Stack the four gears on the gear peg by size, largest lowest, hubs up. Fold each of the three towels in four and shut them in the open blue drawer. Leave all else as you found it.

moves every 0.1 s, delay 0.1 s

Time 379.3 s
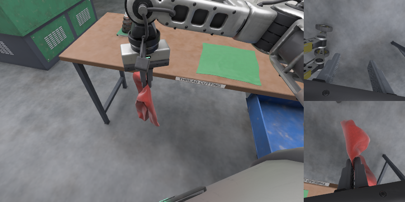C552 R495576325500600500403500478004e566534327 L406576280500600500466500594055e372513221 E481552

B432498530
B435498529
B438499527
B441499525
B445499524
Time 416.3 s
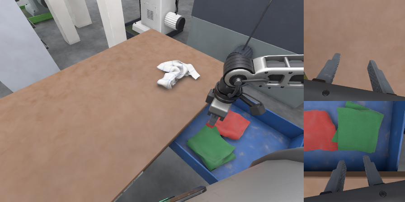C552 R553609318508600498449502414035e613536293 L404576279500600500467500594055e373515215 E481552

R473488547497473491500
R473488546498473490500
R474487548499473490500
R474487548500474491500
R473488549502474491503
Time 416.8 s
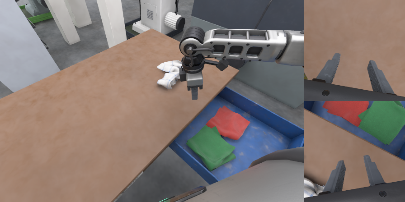C552 R539602343526596500496501400038e590539314 L404576279500600500467500594055e373515215 E481552

R473488549503473491500
R472488550504473491500
R472489550504474491500
R472494549504474491500
R474503547504476492500
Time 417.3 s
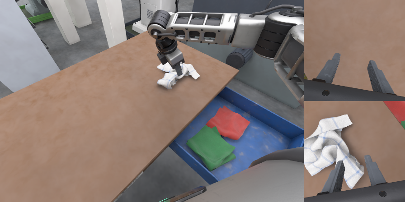C552 R524595369538590520544501410041e566536324 L404576279500600500467500594055e373515215 E481552

R475513544505478494500
R479521537505482495500
R483525530504486496500
R488522521503490498500
R493517513502494499500
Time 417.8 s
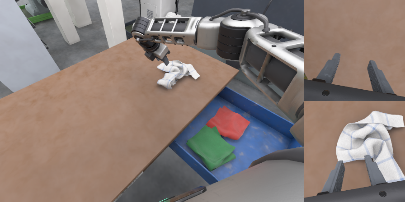C552 R511602390538584539573499431041e545539325 L404576279500600500467500594055e373515215 E481552

R497510507
R499504502501499501500
hold
hold
R502505503500500500500
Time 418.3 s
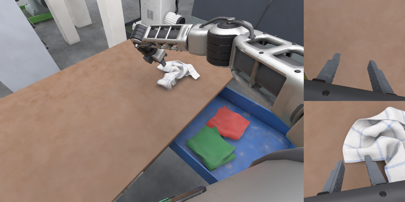C552 R509606393536583543576500435041e542541324 L404576279500600500467500594055e373515215 E481552

R504510506
R506516508
R506520510
R506519510
R505514508
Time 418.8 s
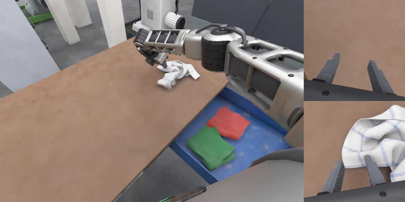C552 R511613397536583542576500435041e538545323 L404576279500600500467500594055e373515215 E481552

R504508505
R502505503500500500491
hold
R499502499500500500490
R499502498
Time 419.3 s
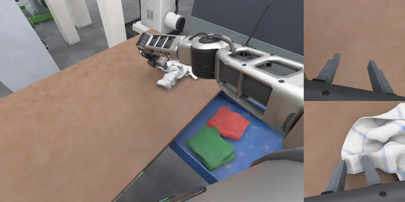C552 R513617399536583543576500435032e533548321 L404576279500600500467500594055e373515215 E481552

R499502498500500500490
R499502498500500500490
R499502498500500500495
hold
R499502498499500500495
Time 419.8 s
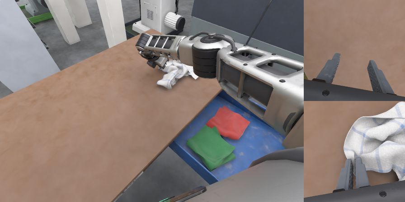C552 R512617399536583543576500435007e534548321 L404576279500600500467500594055e373515215 E481552

hold
R499502498
R499502498
R499502498
hold
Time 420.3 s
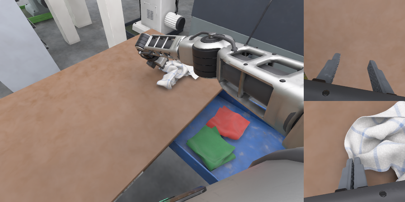C552 R512617398536583543576500435002e534548321 L404576279500600500467500594055e373515215 E481552

hold
hold
R499497498499498501500 L503500502501499498500
R498491497499497501500 L506499504502499496500
R499481496499495501500 L511498506503498493500
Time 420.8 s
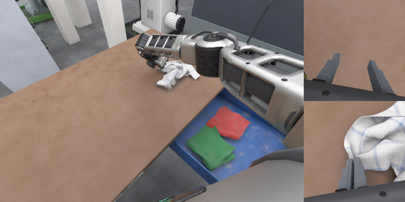C552 R512616397535583543578500437002e536547321 L405576280502600501466500594055e373515215 E481552

R497473494498492501500 L515498508505497490491
R496465491497490501500 L520497510506496486500
R494459487496487501500 L524496512507495483493
R492452484495484501500 L528495515509494480500
R490448481494482501500 L533494517511493478493
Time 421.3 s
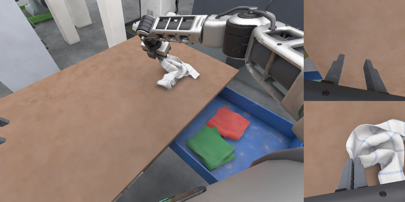C552 R509598392525586545588499453002e550537325 L415574285525596512459499591039e373517213 E481552

R488447477494481501500 L534493518512493476500
R486448475494481500500 L534492518513493476500
R485448473493480500500 L534491519514493477500
R485449471493479500500 L534491519514493477500
R485450470493479499500 L532490519514493477500e500504499
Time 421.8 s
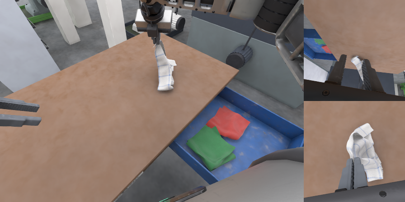C552 R502570379509591541599497487002e562523325 L433570296558572538447498585032e373522209 E481552

R484450470493479498500 L531490518515493478500
R482452468493478498500 L527490516514493481500
R481454465494478498500 L524492513512494483500
R480457463494478497500 L519493511510495486500
R479460461494478497500 L515495508508496489500
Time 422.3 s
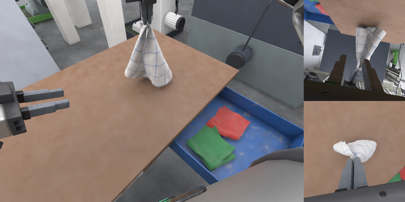C552 R494544362497595532596494527002e563511324 L448565304572537559437499577032e372526211 E481552

R477463458494478496500e484476495 L511496506506498492500
R478465457494478496500e483470492 L507497504504499495500
R479469460495480496500e484466488 L503498502502499498500
R481473464496482496500e484472488
R484478470497485497500e486476489
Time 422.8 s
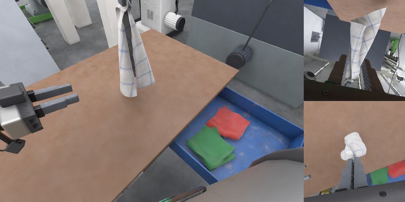C552 R483526340494598521578491562002e555497320 L452563307573525564434500575032e373533214 E481552

R487483476497488498500e488481490
R491488483498492498500
R495492489499494499500
R497495495
hold
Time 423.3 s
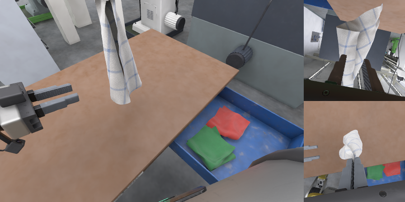C552 R478518330494598517565491575002e549488315 L452563307573525564434500575032e373533214 E481552

R500500500
hold
hold
hold
hold
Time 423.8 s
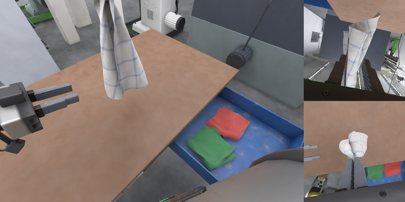C552 R477518330494598517565491575002e549488315 L452563307573525564434500575032e373533214 E481552

hold
hold
hold
hold
hold
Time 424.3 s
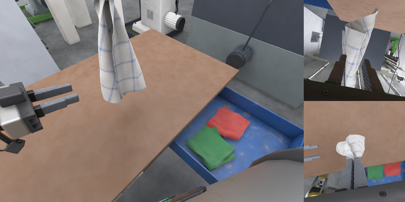C552 R477518330494598517565491575002e549488315 L452563307573525564434500575032e373533214 E481552

hold
hold
hold
hold
hold
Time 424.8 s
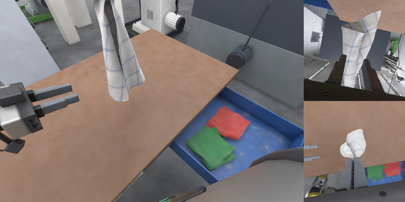C552 R477518330494598517565491575002e549488315 L452563307573525564434500575032e373533214 E481552

hold
hold
hold
hold
hold
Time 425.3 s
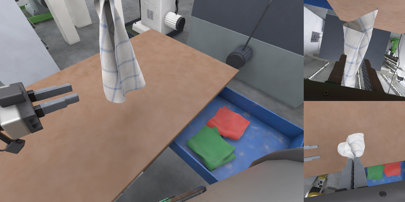C552 R477518330494598517565491575002e549488315 L452563307573525564434500575032e373533214 E481552

hold
hold
hold
hold
hold
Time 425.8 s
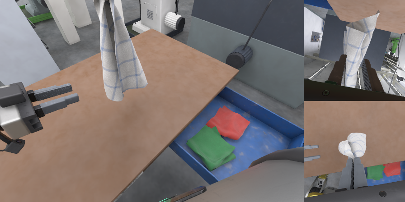C552 R477518330494598517565491575002e549488315 L452563307573525564434500575032e373533214 E481552

hold
hold
hold
hold
hold
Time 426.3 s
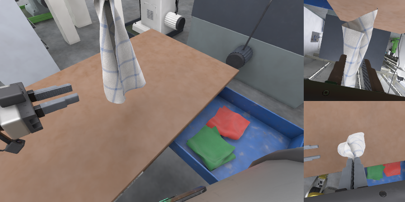C552 R477518330494598517565491575002e549488315 L452563307573525564434500575032e373533214 E481552

hold
hold
hold
hold
hold
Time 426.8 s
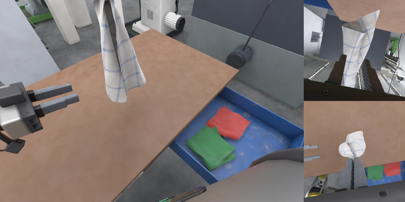C552 R477518330494598517565491575002e549488315 L452563307573525564434500575032e373533214 E481552

hold
hold
hold
hold
hold
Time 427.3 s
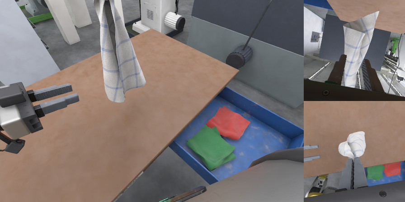C552 R477518330494598517565491575002e549488315 L452563307573525564434500575032e373533214 E481552

hold
hold
hold
hold
hold
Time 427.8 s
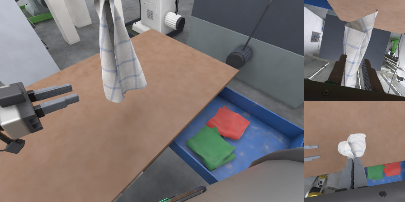C552 R477518330494598517565491575002e549488315 L452563307573525564434500575032e373533214 E481552

hold
hold
hold
hold
hold
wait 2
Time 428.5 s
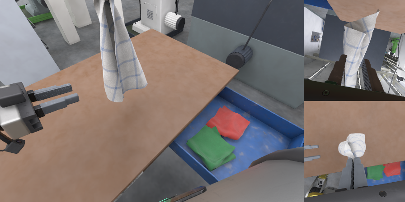C552 R477518330494598517565491575002e549488315 L452563307573525564434500575032e373533214 E481552

hold
hold
hold
hold
hold
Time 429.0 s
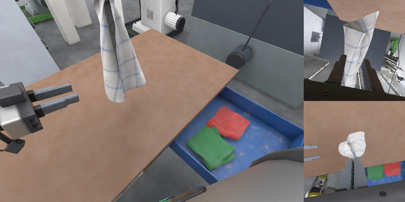C552 R477518330494598517565491575002e549488315 L452563307573525564434500575032e373533214 E481552

hold
hold
hold
hold
hold
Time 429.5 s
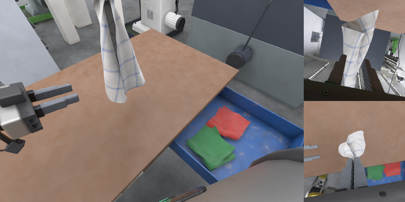C552 R477518330494598517565491575002e549488315 L452563307573525564434500575032e373533214 E481552

hold
hold
hold
hold
hold
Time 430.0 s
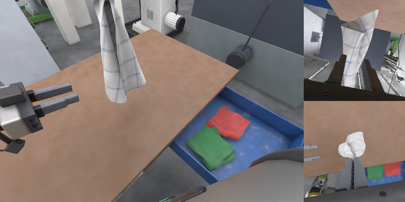C552 R477518330494598517565491575002e549488315 L452563307573525564434500575032e373533214 E481552

hold
hold
hold
hold
hold
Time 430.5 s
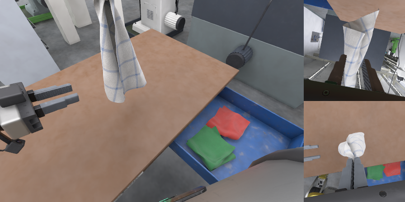C552 R477518330494598517565491575002e549488315 L452563307573525564434500575032e373533214 E481552

hold
hold
hold
hold
hold
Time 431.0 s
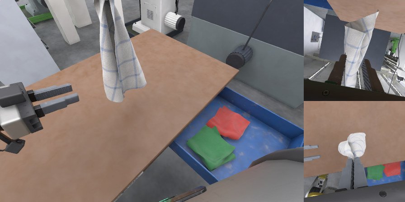C552 R477518330494598517565491575002e549488315 L452563307573525564434500575032e373533214 E481552

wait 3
R500500500499502500500 L501501501
R500500500499505500500 L502503501500501500497
R500500500499509501500 L503505502500502500500
R500500500499513502500 L505506504500503500497
R500500500499518503500 L506507505500503500500
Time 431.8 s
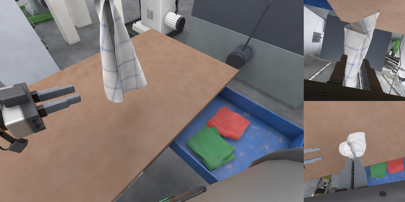C552 R477518330494599516573493568002e548488315 L453565307574525563435500576026e373534215 E481552

R500500500499522504500 L507509506500504500500
R500500500499523504500 L508510506500504500500
R500500500499523504500 L508510506500504500500
R500500500499520503500 L506508505500503500500
R500499500499516503500 L505506504500503500500
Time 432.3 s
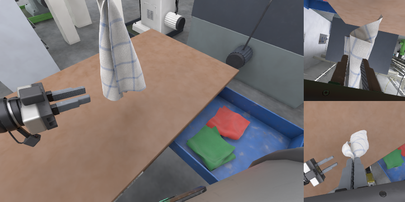C552 R477518330494599516594500534002e549487315 L457570311578524557441500581026e373538221 E481552

R500499500499511502500 L504504503
R500500500500507501500 L502503502500501500500
R500500500500504501500 L501502501
hold
R500500500500500500500
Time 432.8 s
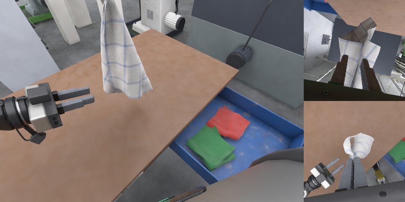C552 R477518330494598516598503519002e549486314 L458571312580524555443500582026e374540224 E481552

hold
hold
hold
hold
hold
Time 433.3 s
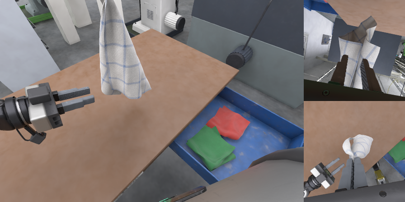C552 R477518330494598516598503520002e549486314 L458571312580524555443500582026e374540224 E481552

hold
hold
hold
hold
hold
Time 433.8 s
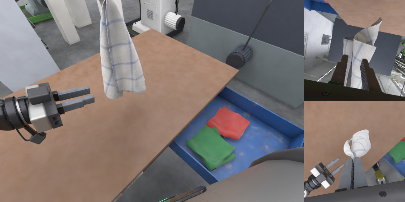C552 R477518330494598516598503520002e549486314 L458571312580524555443500582026e374540224 E481552

hold
hold
hold
hold
hold
